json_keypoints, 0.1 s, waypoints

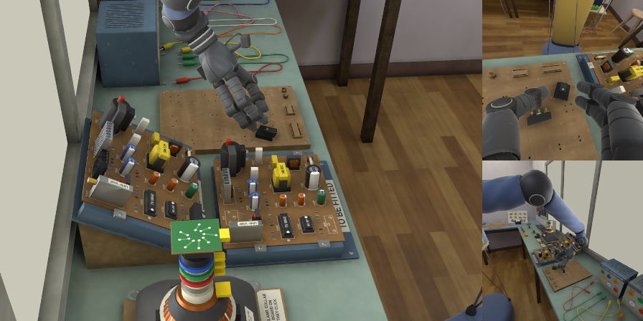R 743 -141 828, -65 15 -74, 4 99 16, 49, tips 0 -36 176, 15 35 178, -15 35 178. Base. Camera 624 946 1591, 11 -76 -64, -99 -16 3
{"arm": {"points": [821.9, -158.6, 917.5, 742.0, -174.8, 823.0, 745.0, -107.0, 833.8], "thumb": [0.0, -36.4, 176.2], "index": [15.2, 34.7, 177.9], "middle": [-15.2, 34.9, 178.2]}, "base": [0.0, 0.0, 0.000]}

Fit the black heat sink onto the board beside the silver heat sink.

{"arm": {"points": [817.6, -157.8, 909.0, 737.8, -169.7, 815.2, 740.5, -110.6, 824.6], "thumb": [0.0, -32.4, 176.2], "index": [15.2, 29.8, 177.9], "middle": [-15.2, 29.9, 178.2]}}
